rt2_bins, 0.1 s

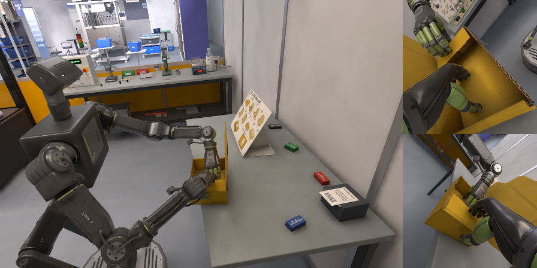R 526 -91 855, 28 26 -92, 19 93 32, 62, tips 15 9 125, 21 88 125, 4 85 125, -12 85 122, -27 87 109. L 566 57 797, 10 -2 -99, 20 98 0, 79, tips 15 -1 125, 20 -95 124, 4 -94 125, -12 -95 122, -27 -92 108. Base. Camera 453 -844 1530, 8 88 -47, 99 -13 -8

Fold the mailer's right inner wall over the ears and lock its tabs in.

0 129 127 121 140 127 128 92 128 128 128 128 127 129 128 128 128 128 128 128 128 128 128 128 128 128 128 128 128 46 128 128 128 128 128 128 128 128 128 128 128 128 128 128 128 128 128 128
